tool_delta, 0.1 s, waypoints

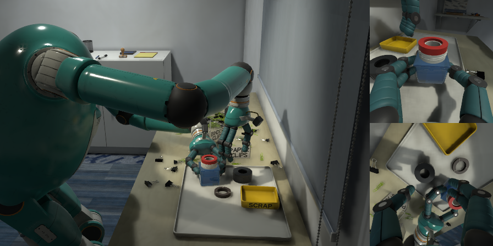R 147 459 969, -1 100 -1, -71 -1 -70, 67, tips 0 -43 146, 12 41 147, -12 41 147. L 65 520 971, 11 26 -96, -99 -1 -11, 51, tips 0 35 145, 12 -33 146, -12 -33 146. Base. Camera 558, -1 35 94, 100 2 0

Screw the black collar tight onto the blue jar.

R514482540501501499501t500500500i500500500m500500500 L500500500501501501485t500464486i500528492m500528492 B500500500
